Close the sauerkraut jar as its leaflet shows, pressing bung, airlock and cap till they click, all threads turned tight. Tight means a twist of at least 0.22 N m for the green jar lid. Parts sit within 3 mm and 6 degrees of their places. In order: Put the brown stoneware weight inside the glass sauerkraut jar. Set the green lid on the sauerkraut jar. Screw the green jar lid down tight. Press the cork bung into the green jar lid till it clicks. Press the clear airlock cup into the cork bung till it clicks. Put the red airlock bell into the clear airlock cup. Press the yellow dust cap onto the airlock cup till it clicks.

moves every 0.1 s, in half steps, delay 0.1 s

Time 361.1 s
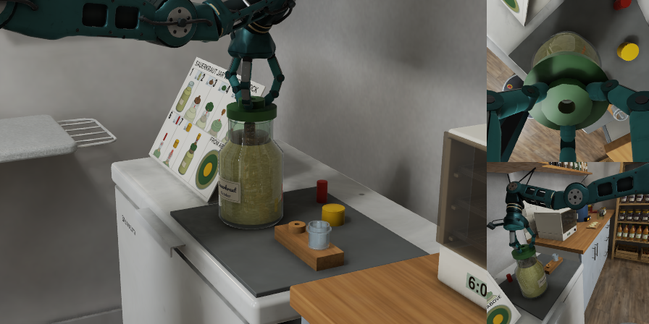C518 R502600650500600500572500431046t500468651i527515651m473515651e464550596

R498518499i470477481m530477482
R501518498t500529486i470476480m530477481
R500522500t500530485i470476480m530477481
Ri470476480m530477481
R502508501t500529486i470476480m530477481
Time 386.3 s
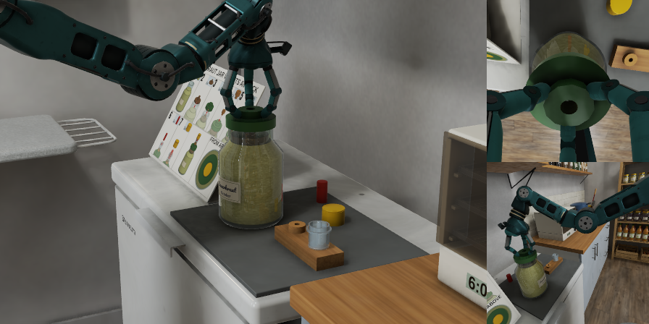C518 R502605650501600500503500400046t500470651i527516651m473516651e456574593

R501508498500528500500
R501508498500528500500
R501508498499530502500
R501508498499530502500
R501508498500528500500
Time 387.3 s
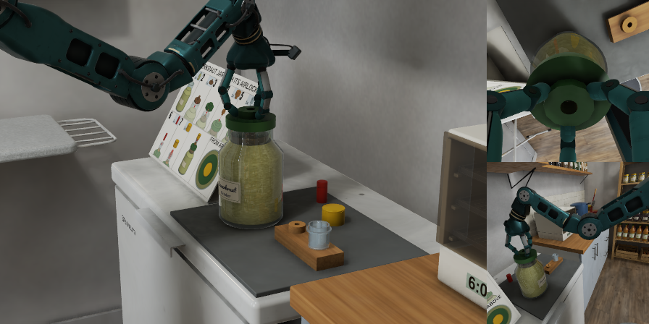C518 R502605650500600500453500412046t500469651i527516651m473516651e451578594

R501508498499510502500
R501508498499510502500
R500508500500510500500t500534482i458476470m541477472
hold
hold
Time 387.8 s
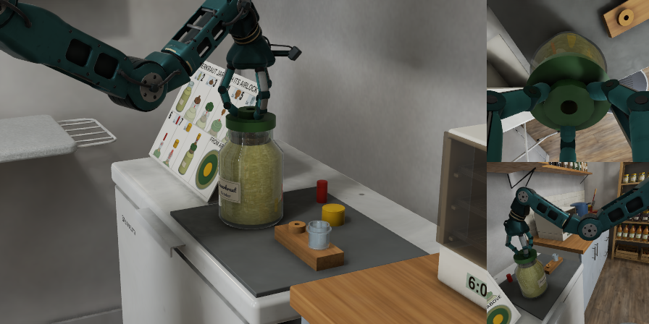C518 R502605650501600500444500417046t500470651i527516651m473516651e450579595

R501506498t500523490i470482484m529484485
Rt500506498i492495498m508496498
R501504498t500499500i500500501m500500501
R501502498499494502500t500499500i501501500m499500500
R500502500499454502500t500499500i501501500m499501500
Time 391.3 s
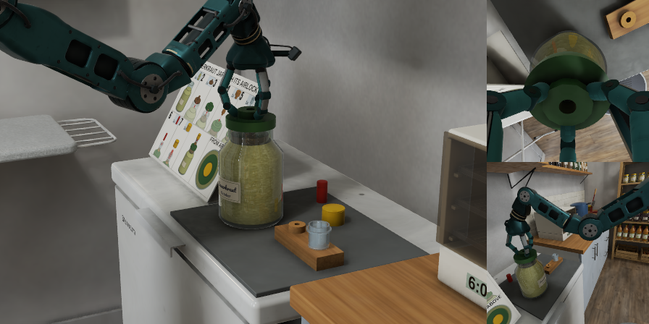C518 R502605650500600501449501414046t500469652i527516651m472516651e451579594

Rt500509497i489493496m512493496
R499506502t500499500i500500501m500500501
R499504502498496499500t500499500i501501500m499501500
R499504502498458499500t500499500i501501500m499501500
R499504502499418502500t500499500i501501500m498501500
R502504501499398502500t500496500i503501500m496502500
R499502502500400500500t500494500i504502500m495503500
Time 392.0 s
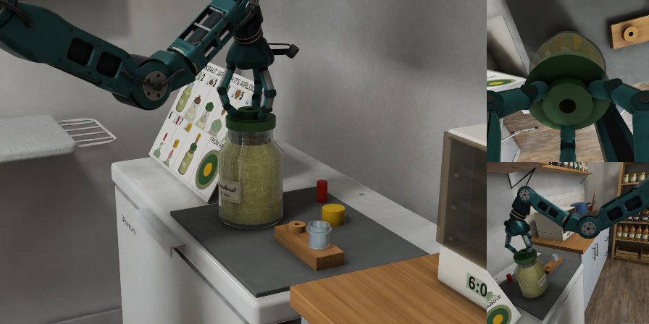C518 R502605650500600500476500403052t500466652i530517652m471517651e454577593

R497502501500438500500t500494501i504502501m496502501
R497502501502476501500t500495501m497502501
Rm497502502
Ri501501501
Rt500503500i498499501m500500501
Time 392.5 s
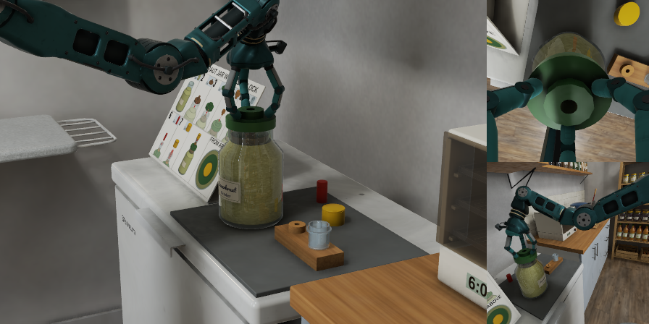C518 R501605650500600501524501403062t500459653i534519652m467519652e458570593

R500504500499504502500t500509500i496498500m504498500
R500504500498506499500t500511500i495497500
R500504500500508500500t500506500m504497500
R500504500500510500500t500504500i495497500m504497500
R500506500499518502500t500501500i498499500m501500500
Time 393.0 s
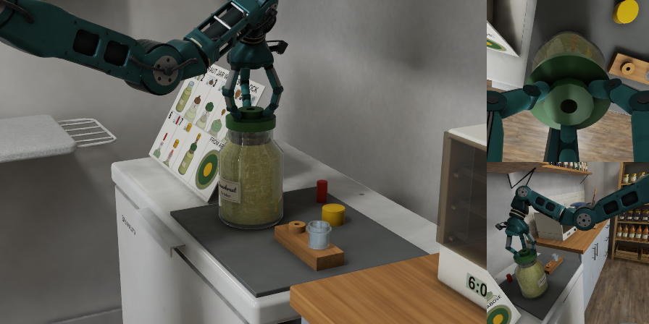C518 R502604650500600500520500402052t500468653i530517653m469518652e458571593

R500506500500526500500t500516494i482490493m518490493
R500508500500528500500t500529486i467481481m533481481
R500510500500528500500t500534482i461478475m538478476
R501510498499530502500t500531485i463479478m535480479
R501510498499532502500i464479478m534480480
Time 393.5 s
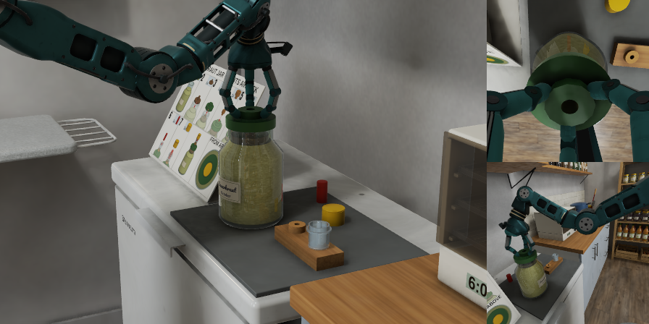C518 R501605650501600500498501400046t500471652i528516652m473516651e456574593

R501510498499532502500t500529486i464479479
R501510498499530502500m533481481
R501510498499524502500i465479479
R501510498499516502500
R501510498499514502500
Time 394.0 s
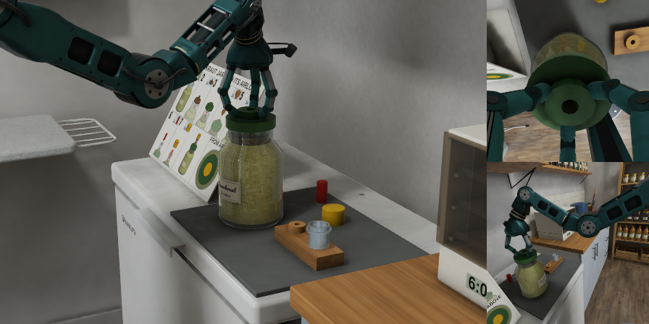C518 R501605650501600500477501403046t500471652i528516652m473516651e453577593

R502502501500500500500
hold
hold
hold
hold
R503498499t500520492i474484488m524486489
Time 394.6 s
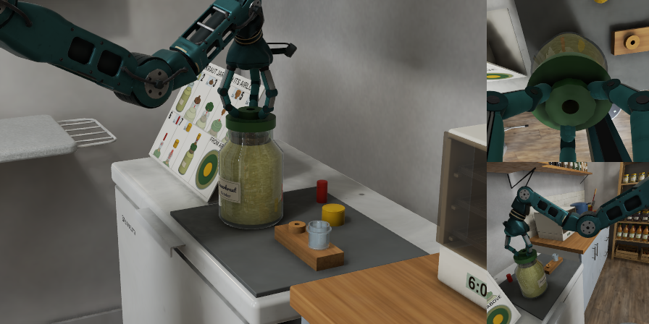C518 R501605650501600500478500402046t500471651i529517652m473516651e453577593

R503494499t500506498i492495498m508496498
R503492499t500499500i500500501m499500500
R503490499t500499500i501500500
R503484499t500499500i501501500m499501500
R503480497t500498499i501501499m499500499
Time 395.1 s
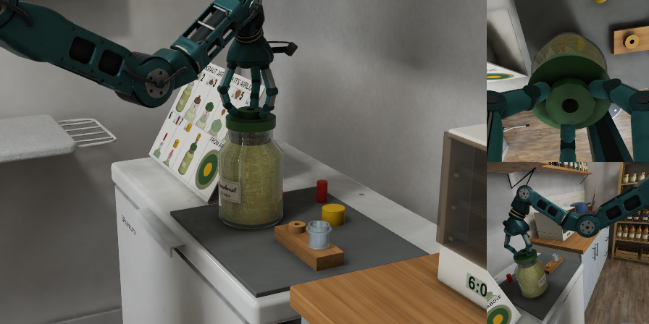C518 R502604650501600500477500403051t500468652i530518653m470517652e453576594

R513470487t500494500i504502500m497502500
R525464474502502501500t500493500m495503500
R543474457503502503500m497502501
R556492443503502503500
R559518433
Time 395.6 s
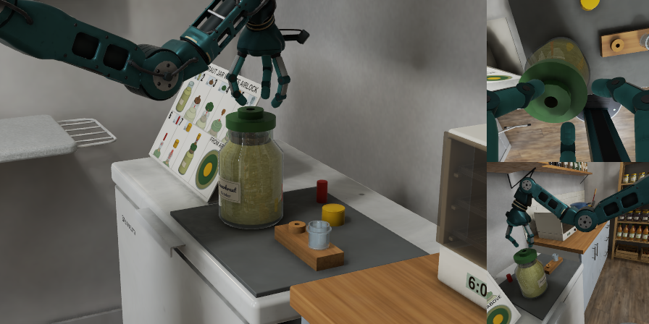C518 R509597643500600502476502403061t500462652i534519652m466520652e458573591

R555544434
R545566439
R536576447
R526586452498498499500
R519590456498496499500
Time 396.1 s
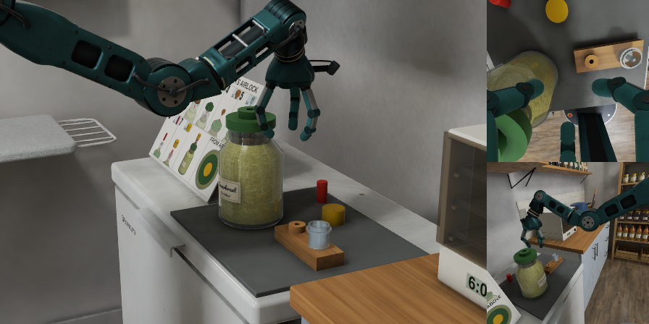C518 R521612627500600502476502403061t500461652i534520652m466519652e463577580

R514592456498496499500
R510594461498496499500
R508592469498496499500
R505582477498496499500
R503560484
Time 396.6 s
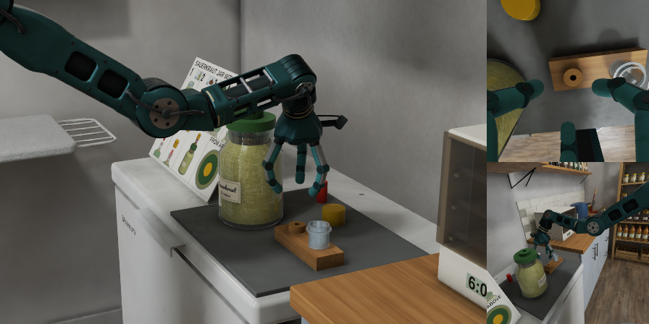C518 R525637616499600500479500402061t500461652i534520652m466519652e461584573

R502536494
R501516498
hold
hold
R500500500
hold
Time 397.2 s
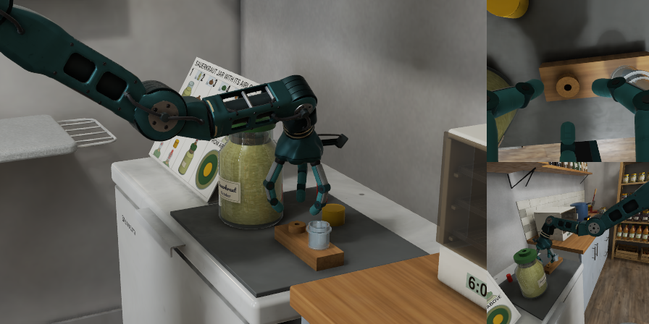C518 R525644615500600500480500402061t500461652i534520652m466519652e461585571

R500506500500498500500t500504500i496497500m504498500
R498518499t500510500
R498530499m504498500
R497542501500498500500t500504500i496497500m504498500
R499542502t500502500i496498500m504498500
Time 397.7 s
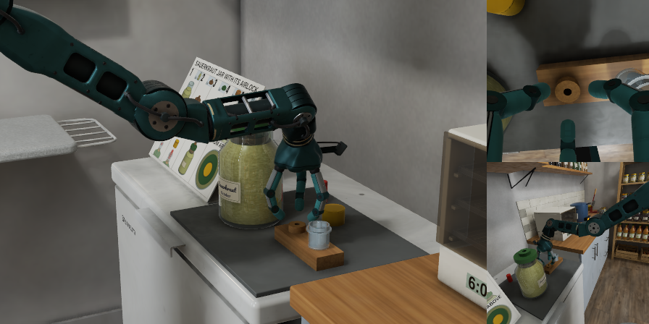C518 R525649615500600500481500402050t500470652i530517652m470517652e461585571

R500532500i496498500m504498500
R500518500t500508498i491495497m509495497
Rt500500501i498499500m501499500
Rt500506498i491495497m508495497
Rt500496501i503502501m497501501
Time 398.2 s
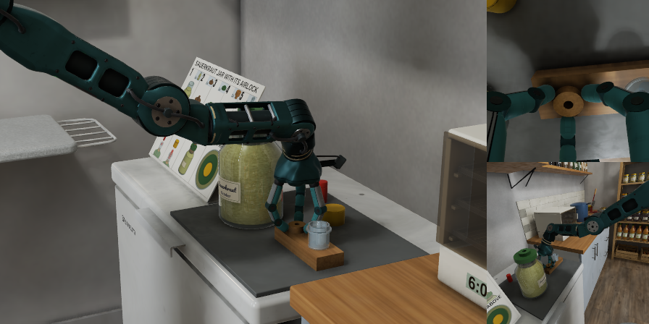C518 R524655615500600500482500402037t500474652i523513651m477513651e462583572

Rm498501501
Rt500502502i499500502m501500502
Rt500503501i498499501m502499501
Rt500504500m503498500
Rt500505500i496497500m504498500
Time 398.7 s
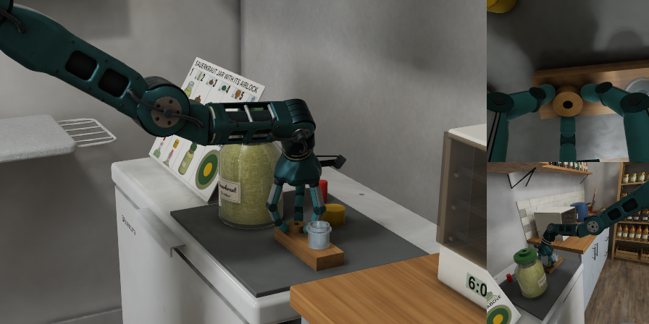C518 R524655615500600500482500402034t500475653i522513652m478513652e462583572

Rt500504498i496497498m504498498
Rt500516493i481489490m519489490
Rt500527485i467481477m532481477
Rt500531481i463478470m537479471
R500496500t500531481i462478469m537479471
R500490500t500530481
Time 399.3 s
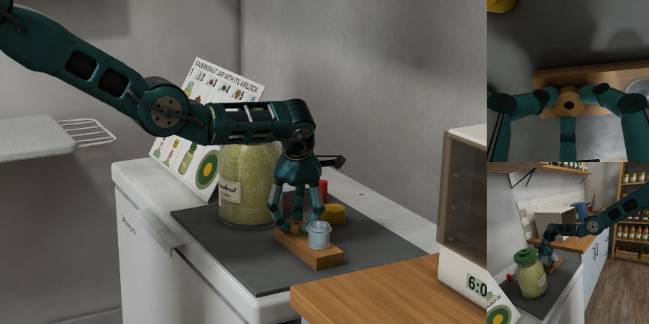C518 R524655615500600500482500402025t500480651i519511651m482510651e462583572

R500474500500496500500t500529482m535480472
R501452503500492500500i462478470m535480473
R500430506502484501500
R500414513502476501500
R498404518501470503500
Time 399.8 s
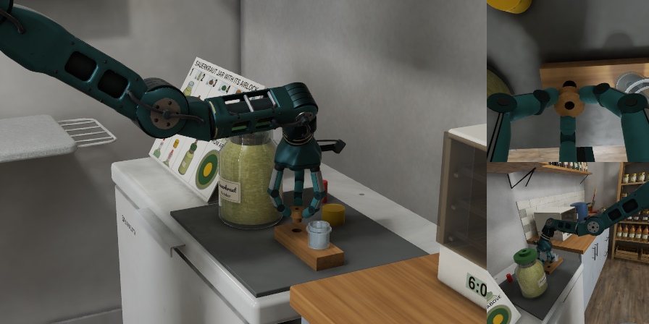C518 R524645616500600501488501401025t500480651i519511651m482510651e462584572

R495398523503468503500
R494398525503466503500
R488402530501466503500
R483404534499468502500
R476410541499468502500
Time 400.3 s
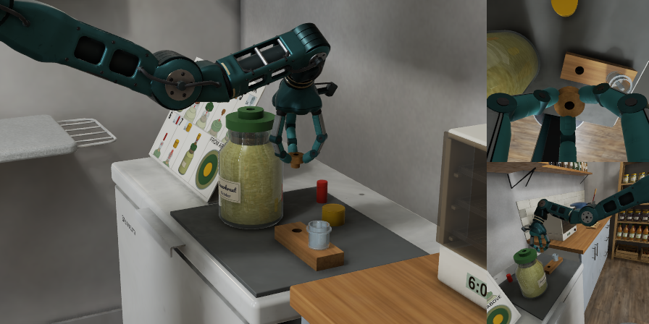C518 R523618622498600502518503402025t500480651i519511651m482510651e468571576

R468416548500466500500
R459424556500464500500
R452436562500460500500
R444450568500458500500t500528483m535481473
R442468568499458497500m535481473
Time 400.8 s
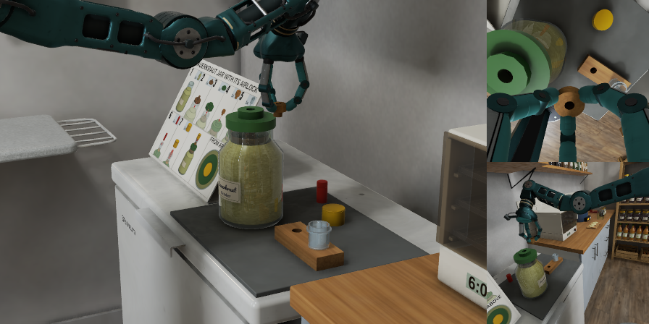C518 R514596636498600501550502413025t500480651i519511651m482510651e469556587

R447490559499460497500m535481473
R461506542501466498500m535481473
R478512522500478500500m535481473
R491512508500490500500i462478469m535481473
Rm535482473
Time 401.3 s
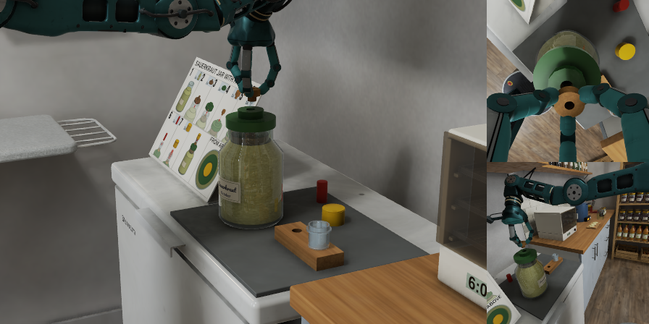C518 R502594650499600500575501434025t500480651i519511651m482510651e465546597

R500502500m535482473
Rm536482473
Rm536482473
Rm536482473
R500502500m536482473
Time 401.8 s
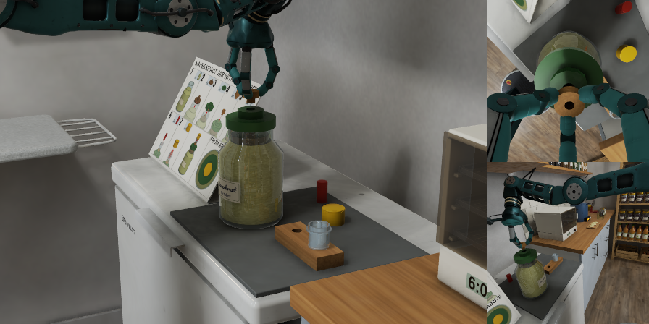C518 R501594650499600500576501435025t500480651i519511651m482510651e464546597

R500510500501500496500m536482473
R498516499502500494500m536482473
R498516499m536482473
R500512500m536482473
R500508500m536482473
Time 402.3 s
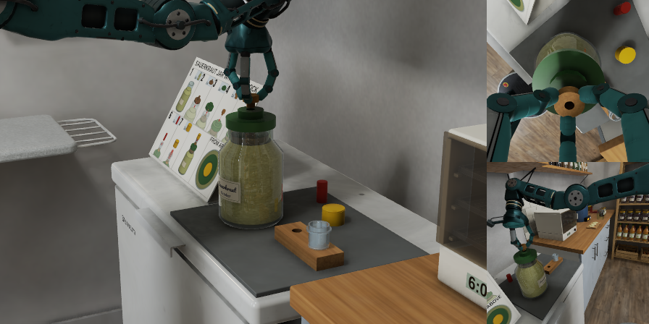C518 R501597650502600501576499435025t500480651i519511651m482510651e463552597

R501506498m536482473
Rm536482473
Rm536482473
Rm536482473
Rm536482473
Rm536483473
R500498500m536483473
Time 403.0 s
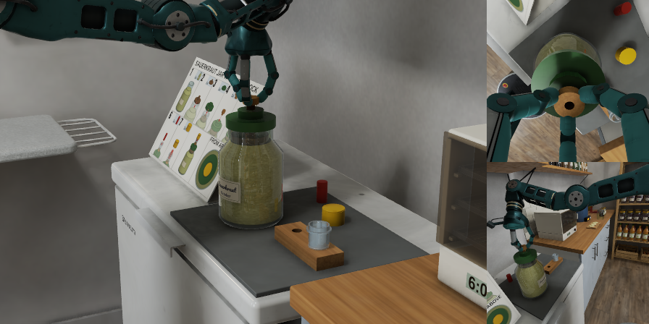C518 R501598650502600501576499435025t500480651i519511651m482510651e463552597

R500494500m536483473
R501494498m536483473
R499498497t501529483m536483473
R499502497t501529483i462478468m536483473
R499504497m536483473
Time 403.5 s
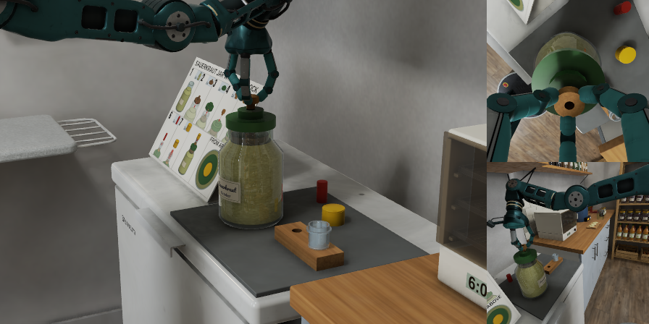C518 R501597650502600501576499435025t500480651i519511651m482510651e463552597

R500506500t501528483m536483473
R500506500t501528483m536483474
Rt501528483m536483474
Rt501529483m537483473
Ri461478468m537483473
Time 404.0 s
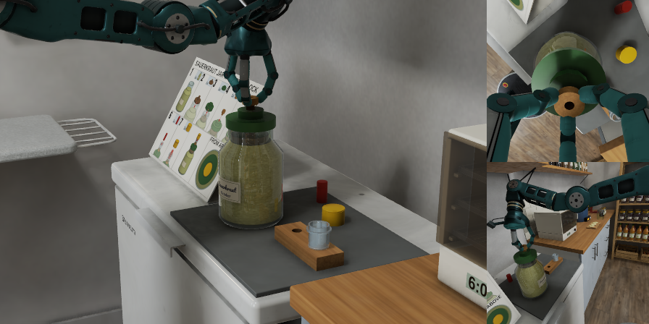C518 R501598649502600501576499435025t500480651i519511651m482510651e463553597

Rm537483473
Rt501529483m537483473
R502500501t501528483m536483473
R502494501t501528483m536483474
Rt501528483m536484474
R499498502t501528483m536483473
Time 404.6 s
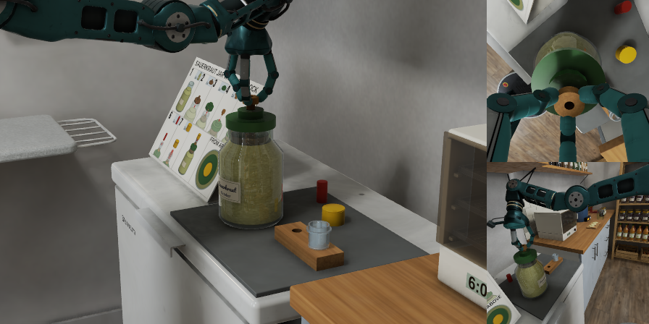C518 R501597650502600501576499435025t500480651i519511651m482510651e463552597

R497502501t501528483i461478467m536483473
R498504499t501528483m537483473
R500506500t501529483m537483473
R500506500t501529483m537483473
Rt501529483m537483473
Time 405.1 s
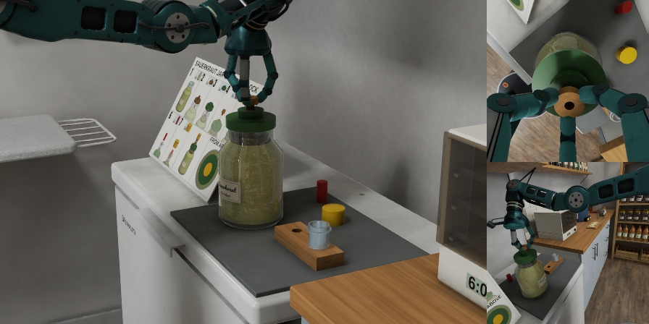C518 R501598650502600501576499435025t500480651i519511651m482510651e463553597

Rt501528483m537484473
Rt501528483m536484474
Rt501528483m536484474
Rt501528483i461477466m537484473
R502500501t501528483m537484473
R502494501t501529483m537484473
Rt501529483m537484473
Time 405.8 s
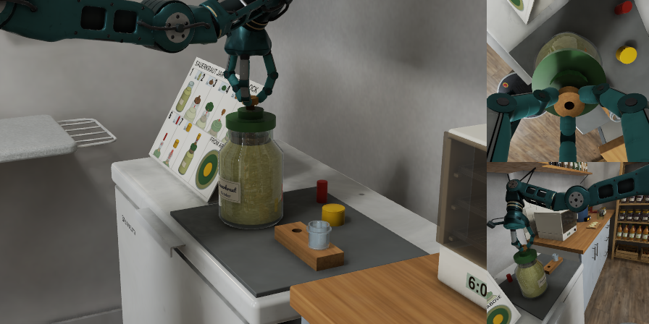C518 R501598650502600501576499435025t500480651i519511651m482510651e463553597

R503498499t501529483m537484473
R501502498t501528483i461478467m537484473
R501504498t501528483m537484473
R500506500t501528483m536484474
R500506500t501528483i460477466m537484474
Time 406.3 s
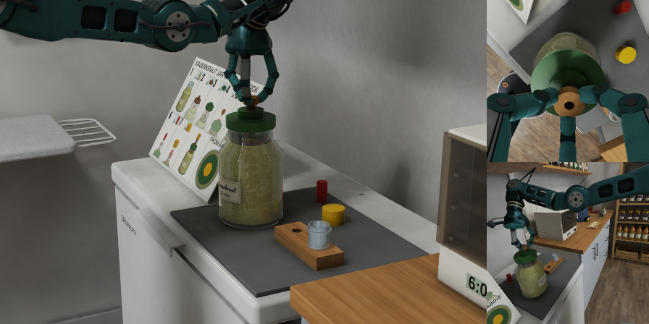C518 R501598650502600501576499435025t500480651i519511651m482510651e463552597

R500506500t501528483m537484474
Rt501528483m537484473
Rt501528483i461478467m537484474
Rt501528483m537484474
R500504500t501528483i461477466m537484473
R500500500t501529483m537484473
R500494500t501529483m537484473
R497494501t501529483m537484473
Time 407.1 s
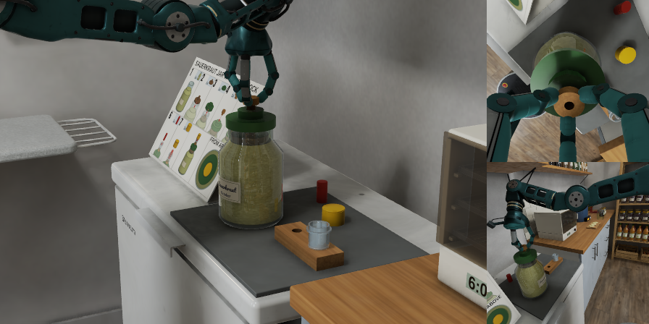C518 R501598650502600501576499435025t500480651i519511651m482510651e463552597

R496496501t501528483i461478467m537484473
R496502499t501528483m537484474
R498506499t501528483m537484474
R500508500t501528483i460477466m537484474
R500506500t501528483m537484474
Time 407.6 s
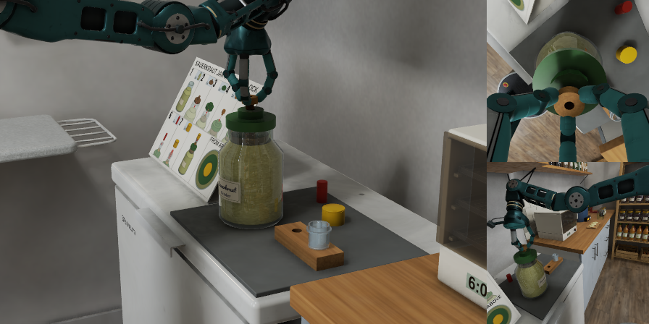C518 R501598650502600501576499435025t500480651i519511651m482510651e463553597

R500506500t501528483m537484473
Rt501528483i461478467m537484474
Rt501528483m537485474
Rt501528483i461477466m537485473
Rt501528483m537485473
R502500501t501528483i460477465m537485473
R502494501t501528483m537484473
Rt501528483m537484473
R499496502t501528483m537485473
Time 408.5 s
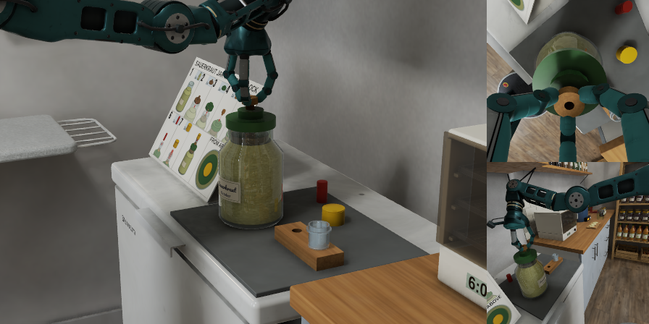C518 R501598650502600501576499435025t500480651i519511651m482510651e463553597

R497500501t501528483i461477466m537485473
R498504499t501528483m537485474
R500508500t501528483i460477465m537485473
R500508500t501528483m537485473
Rt501528483m537485473
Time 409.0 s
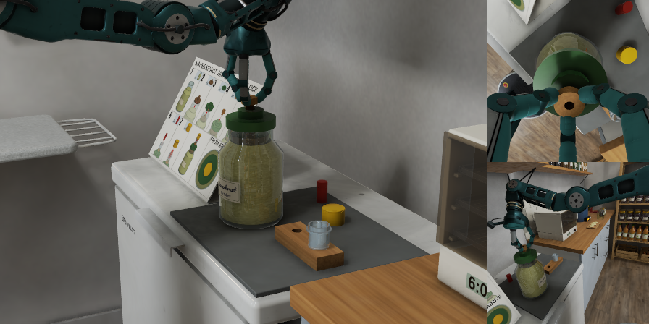C518 R501598650502600501576499435025t500480651i519511651m482510651e463553597

Rt501528483m537485474
Rt501528483i461477466m537485474
Rt501528483m537485474
Rt501528483m537485473
R500502500t501528483i460477465m537485473
R502498501t501528483m537485473
R503496499t501528483m537485473
R504498499t501528483m537485473
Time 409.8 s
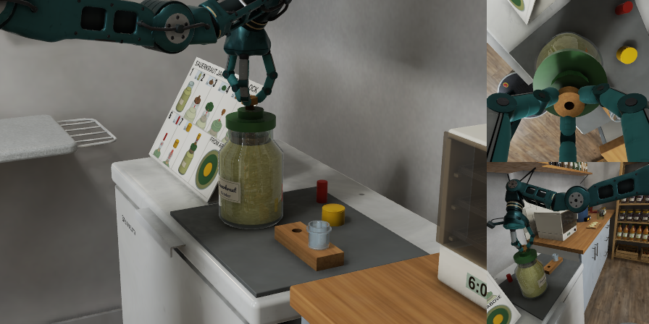C518 R501598650502600501576499435025t500480651i519511651m482510651e463553597

Rt501528483m537485473
Rt501528483m537485473
Rt501528483m537485474
Rt501528483m537485474
R500500500t501528483m537485474
Rt501528484m537485474
R501500498t501528484i461477466m537485474
R501504498t501528483m537486474
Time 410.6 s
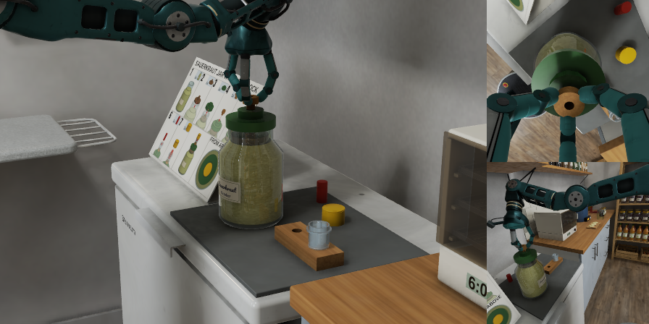C518 R501598650502600501576499435025t500480651i519511651m482510651e463552597

R498508499t501528483m537486474
R498506499t501528483m537486474
R500502500t501528483i460477465m537486474
Rt501528484m537486474
Rt501528483m537486474
Rt501528483m537486474
